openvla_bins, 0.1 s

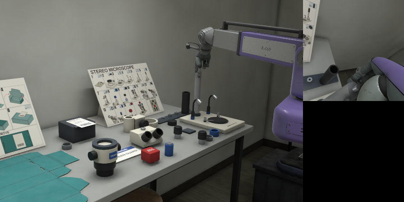R 242 -138 1741, -4 97 23, 3 -23 97, 25, tips 15 28 121, 24 67 123, 6 68 123, -8 28 66, -17 31 57. Base. Camera 530, 3 -97 -24

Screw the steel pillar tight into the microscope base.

128 128 128 127 171 140 27 128 128 128 128 128 128 128 128 128 128 128 128 128 128 128 128 128 128
